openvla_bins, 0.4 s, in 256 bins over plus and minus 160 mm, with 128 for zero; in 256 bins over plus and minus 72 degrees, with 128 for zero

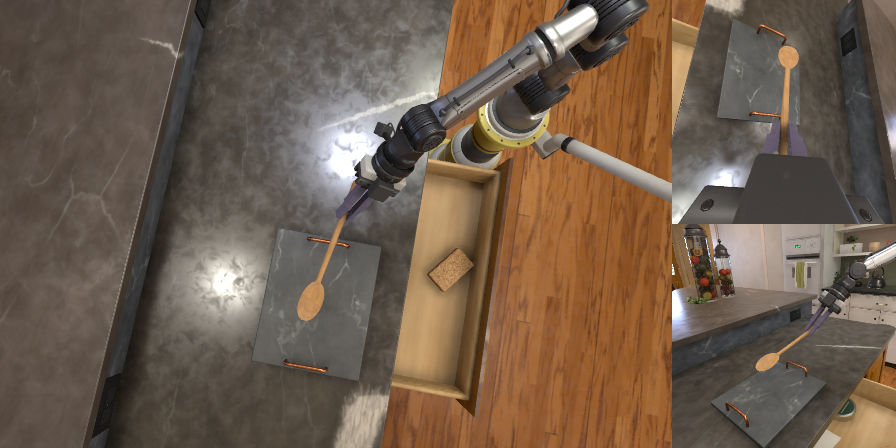R 20 -20 865, -48 53 69, -87 -27 -40, 11. Camera 1945, 0 -13 -99

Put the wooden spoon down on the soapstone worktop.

50 96 146 114 137 133 1
